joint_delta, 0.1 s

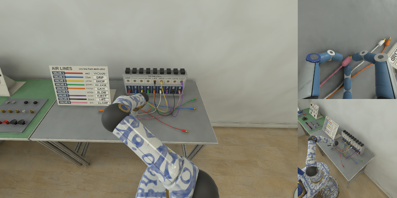R joints -60 64 -52 100 -83 -70 111, 493 324 858, -2 54 -84, 86 43 26, 26, tips 0 -21 133, 18 11 133, -18 11 132. Torso joints 572. Base. Head 0 48. Camera 19 151 1595, 67 0 -74, 0 -100 0

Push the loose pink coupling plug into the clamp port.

R501500500499501500500498t500502500i497498500m502498500
